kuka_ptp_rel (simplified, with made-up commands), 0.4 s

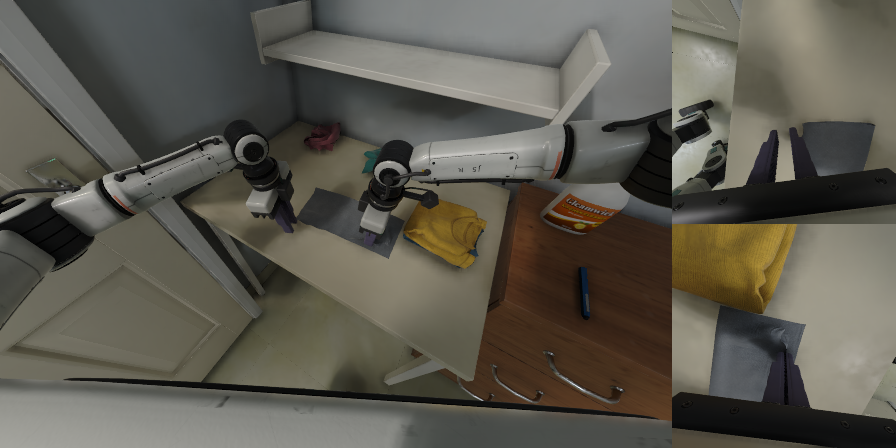R joints 94 21 -113 92 -91 65 2, 486 -68 820, 9 4 -100, -93 35 -7, 2. L joints 66 35 -71 92 71 -87 134, 514 147 836, 9 -12 -99, 98 -15 11, 20. Torso joints 347. Base. Head 3 52. Camera 145 4 1309, 62 3 -78, 5 -100 0

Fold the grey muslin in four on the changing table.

R: PTP_REL {A1 3.65, A2 -1.98, A3 -2.18, A4 5.43, A5 -6.35, A6 2.09, A7 9.19}
R: GRIP(2.3)
